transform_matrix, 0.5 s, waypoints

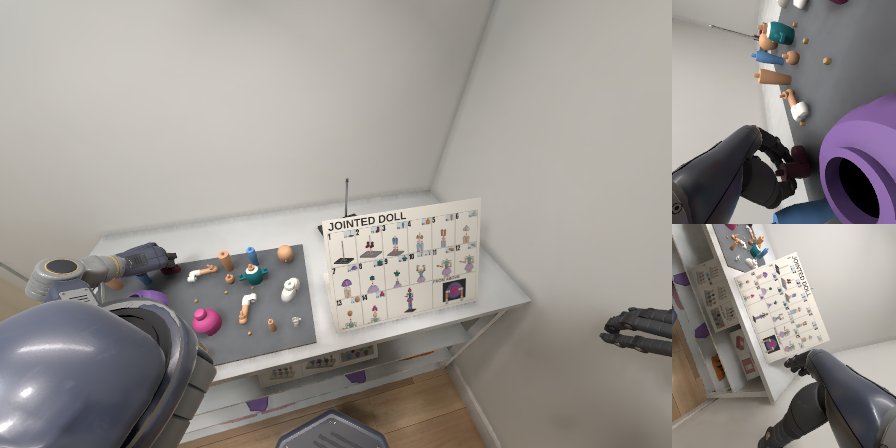R 358 -362 254, 30 -17 -94, 51 86 0, 96, tips 15 -12 123, 21 106 124, 4 106 125, -13 107 122, -28 104 102. L 309 678 52, 39 51 -77, -80 60 0, 16, tips 15 -29 124, 24 -61 125, 6 -60 125, -10 -40 62, -21 -40 56. Base. Camera 109 31 609, 69 27 -68, 36 -93 0
right matrix: -0.810 0.506 0.296 0.358 0.476 0.863 -0.170 -0.362 -0.342 0.003 -0.940 0.254; gripper: 0.096; thumb: 0.015 -0.012 0.123; index: 0.021 0.106 0.124; middle: 0.004 0.106 0.125; ring: -0.013 0.107 0.122; little: -0.028 0.104 0.102
left matrix: -0.464 -0.797 0.386 0.309 -0.613 0.604 0.510 0.678 -0.640 0.000 -0.768 0.052; gripper: 0.016; thumb: 0.015 -0.029 0.124; index: 0.024 -0.061 0.125; middle: 0.006 -0.060 0.125; ring: -0.010 -0.040 0.062; little: -0.021 -0.040 0.056
base: 0.000 0.000 0.000

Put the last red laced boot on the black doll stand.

right matrix: -0.810 0.506 0.296 0.358 0.476 0.863 -0.170 -0.363 -0.342 0.004 -0.940 0.254
left matrix: -0.463 -0.798 0.385 0.308 -0.612 0.603 0.512 0.678 -0.641 0.002 -0.768 0.073; gripper: 0.001; thumb: 0.016 -0.038 0.122; index: 0.023 -0.055 0.123; middle: 0.006 -0.054 0.122; ring: -0.010 -0.041 0.058; little: -0.021 -0.040 0.053
